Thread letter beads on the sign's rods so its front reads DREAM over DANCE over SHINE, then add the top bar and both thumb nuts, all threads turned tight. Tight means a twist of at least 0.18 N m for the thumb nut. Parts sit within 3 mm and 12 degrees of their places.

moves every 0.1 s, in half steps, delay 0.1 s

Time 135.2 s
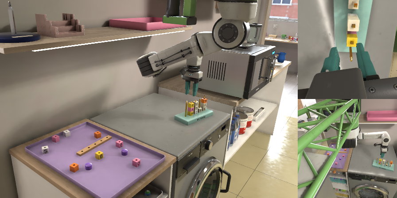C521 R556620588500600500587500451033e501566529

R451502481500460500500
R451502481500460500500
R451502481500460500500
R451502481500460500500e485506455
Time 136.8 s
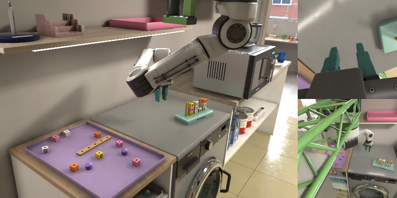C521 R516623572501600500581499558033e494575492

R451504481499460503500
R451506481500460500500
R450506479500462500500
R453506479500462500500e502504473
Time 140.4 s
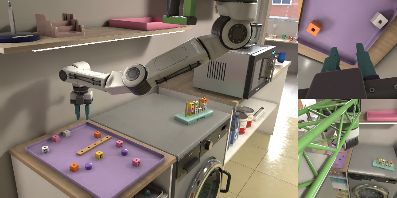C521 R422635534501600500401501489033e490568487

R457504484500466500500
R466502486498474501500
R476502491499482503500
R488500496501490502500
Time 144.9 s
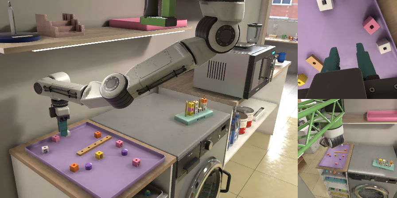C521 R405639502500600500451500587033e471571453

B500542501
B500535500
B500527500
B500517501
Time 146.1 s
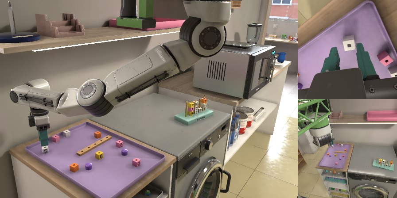C521 R394645490500600500452500588033e460572442

R500538504
R498528501
R500516500
hold
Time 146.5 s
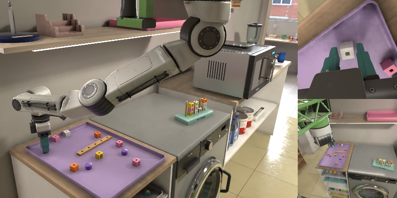C521 R394651491500600500453500588033e461573446

hold
R499498498500500500481
hold
hold
hold
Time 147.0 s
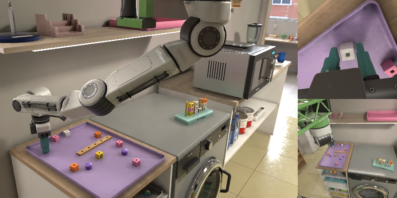C521 R394651491500600500453500588028e461573446

hold
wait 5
R502500499
hold
hold
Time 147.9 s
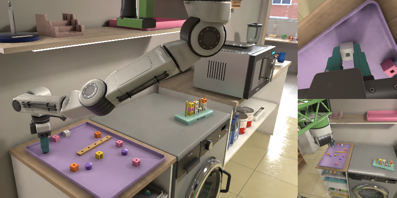C521 R394651491500600500453500588023e461574446

hold
R500482500
R503462501
R508436505
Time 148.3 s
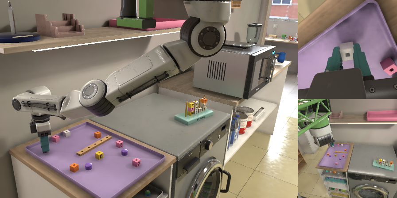C521 R394647491500600500453500588023e461573444

R521422511
R549436527500498500500e508506467
R579462541500496500500e520524474
R596482552e527534486
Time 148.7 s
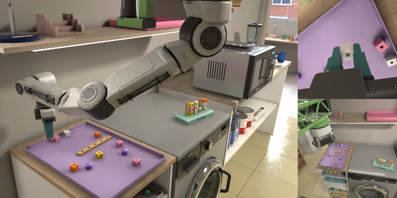C521 R403635496499600500451500587023e463575437

R599486555501496497500e526536496
R599488555501496497500e524534504
R600488557499496498500e524532509
R601488556500496500500e524528516
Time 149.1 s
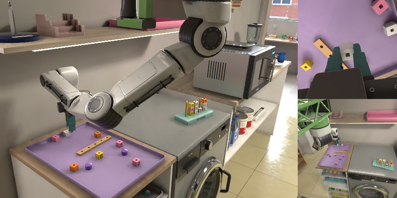C521 R424632507499600500449500586023e468582437

R600488554500496500500e521528520
R597488553499496498500e517522525
R597488556499496498500e500504523
R599486555502496499500e481482519
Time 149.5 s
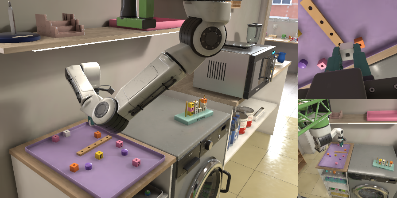C521 R444629519499600500446500584023e471586442

R597486553502496499500e470468520
R597488553e468464533
R597488553499496498500e473466544
R597488553e482478555
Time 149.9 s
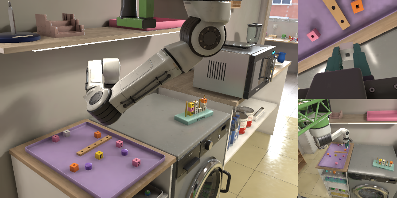C521 R465627530499600500444500583023e465580448

R596486554502496499500e493490562
R599486555502496499500e495484569
R597486553500496500500e500486574
R597486553500496500500e512496579
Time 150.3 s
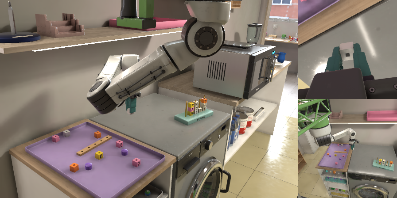C521 R486624542499600500442500581023e464576463

R597488553e525506581
R596486554502496499500e531504582
R597488553e534502584
R597488553500496500500e539500584
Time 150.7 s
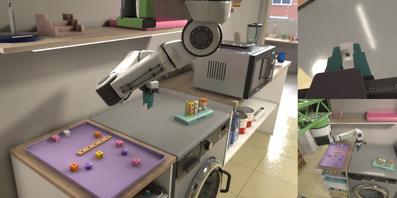C521 R506621553500600500439500580023e470577480

R597488553500496500500e544498585
R596486554500496500500e548494583
R596486554502496499500e551490581
R597488553e556488578
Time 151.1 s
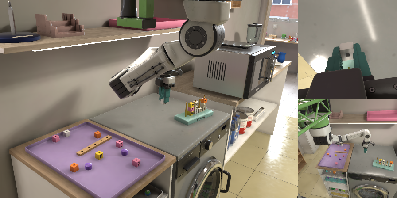C521 R526619565500600500437500578023e480576499

R597492553502496499500e562488575
R592494552e564486571
R584494547500496500500e561484563
R566496535e549486547
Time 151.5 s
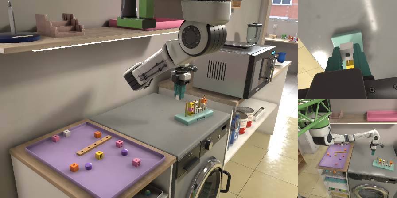C521 R546617576500600499435501576023e493573514

R545498524
R522498513503500501500
hold
hold
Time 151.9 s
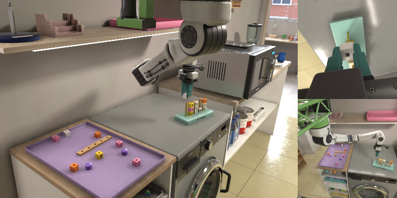C521 R552617579500600500435500576023e498571518

hold
hold
R505506504
R510512508
R510514508
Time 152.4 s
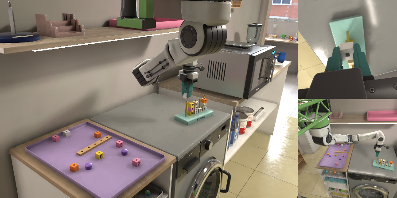C521 R553619580500600500435500576023e499571518

R506516506
R504518502
R503522501
R500524500
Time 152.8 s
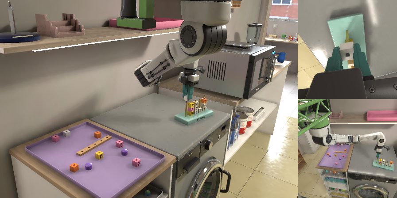C521 R554622581500600500435500576023e500573518

R500526500
R500526500
R500528500
R500534500
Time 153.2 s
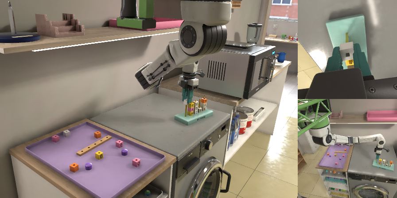C521 R554628581500600500435500576023e501575517

R499542498e504512491
R500546500e505512492
R500546500e507512491
R502546499e508516490
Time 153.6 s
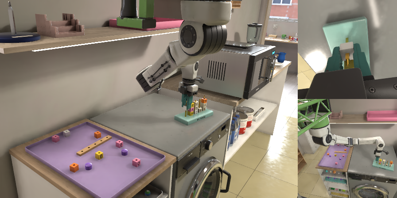C521 R554638581500600500435500576023e503578516

R500544500e509516492
R500534500e506512494
R500522500502498499510e504506495
hold
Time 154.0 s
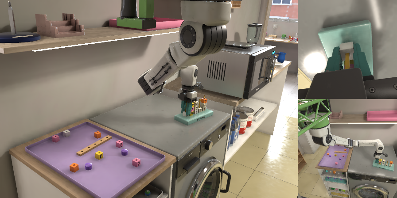C521 R554645581500600500434500576023e504580514

R500502500500500500500
hold
hold
hold
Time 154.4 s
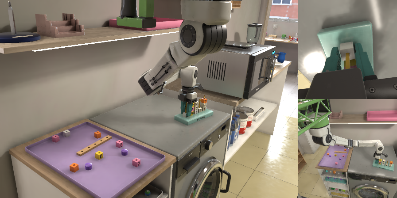C521 R554645581500600500434500576033e505580514

hold
hold
R500482500
R500462500
R500434500
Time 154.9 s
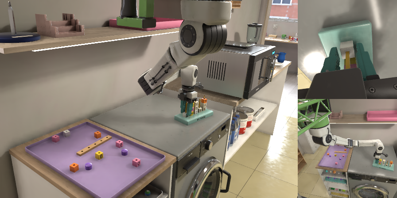C521 R554642581500600500434500576033e504579515

R499414498
R492402491e471468510
R479408477500498500500e462472502
R454442455500496500500e447494471
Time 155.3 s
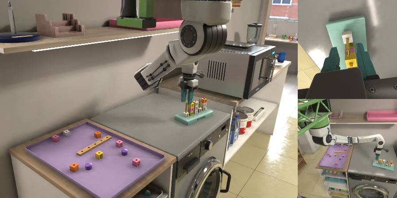C521 R552623579500600501434499575033e498574516

R432480434497494499500e438518439
R420504422497494499500e435530420
R419512420498496501500e438532413
R420514422498496501500e444530407
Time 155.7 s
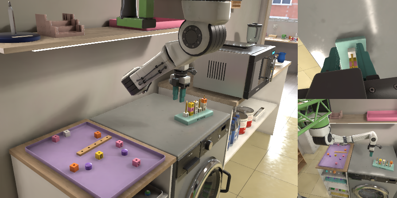C521 R536621564500600501431499573033e485579501

R422514421498494501500e449526404
R422514421500494500500e454520400
R421516419499494498500e459516396
R419516420497494499500e463512396
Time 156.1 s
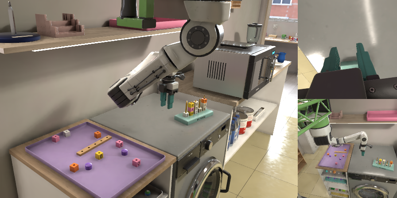C521 R520624547500600501428499570033e475583480

R420514422498494501500e469508395
R420514422498496501500e474502392
R420514422497496499500e479498391
R422514421497494499500e482492392
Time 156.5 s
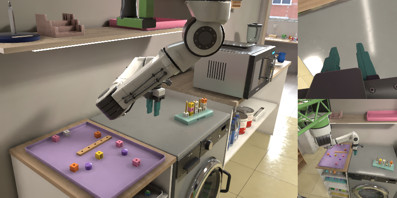C521 R503627531500600500426500567033e469584457

R422514421500494500500e489488392
R420514422500494500500e494484394
R420514422500494500500e502482398
R420512422498494501500e505478404
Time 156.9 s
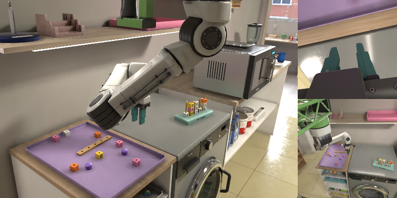C521 R484630512500600501423500563033e468581434

R420512422498494501500e508476409
R421514424e511474414
R421514424500496500500e516474418
R420512422500494500500e519474423
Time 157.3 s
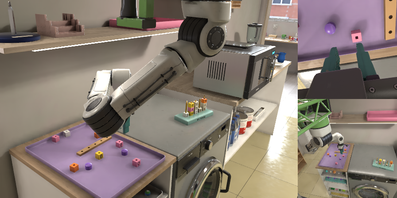C521 R469633498500600500421500561033e470576415

R422512421500494500500e520476432
R420514422500494500500e520476441
R421514424500494500500e520478448
R420512422500494500500e518480456
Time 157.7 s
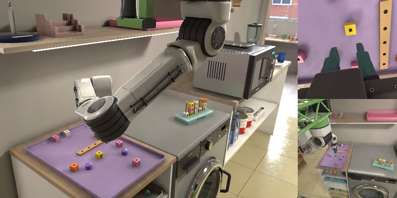C521 R453636482500600500418500558033e475571402

R421512424498494501500e515482463
R425512426498494501500e512482469
R432512434500496500500e510486478
R446508446500496500500e507490484
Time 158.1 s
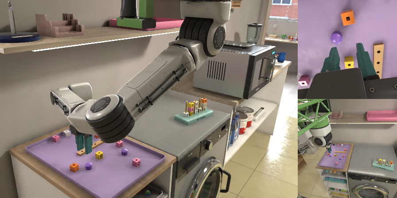C521 R437639466500600500416500554033e478567395

R464506463e504494491
R482502483
hold
hold
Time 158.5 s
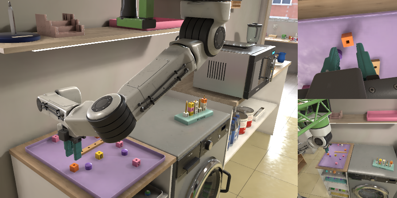C521 R432639461500600500416500553033e478567394

hold
R500516500500498500500
R500532500
R500546500500498500500
R500550500
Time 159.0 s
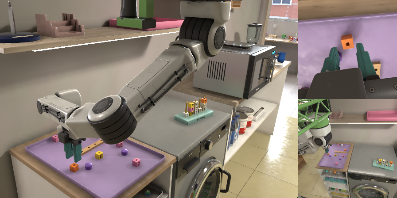C521 R432644461500600500415500553033e479570395

R500546500
R500532500
R500516500
hold
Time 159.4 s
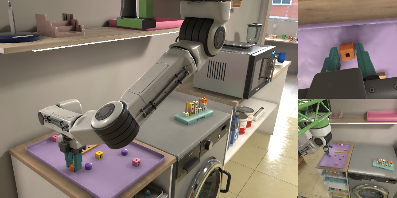C521 R432652461500600500415500552033e480573397

R500500500
R500500500500498500481
Re496494498
R500498500500500500500
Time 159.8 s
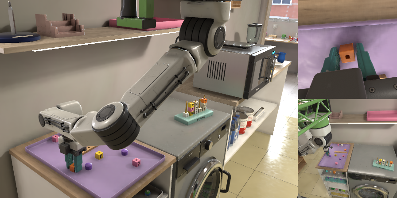C521 R432653461500600500414500552033e480573397

hold
hold
hold
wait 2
R500482500
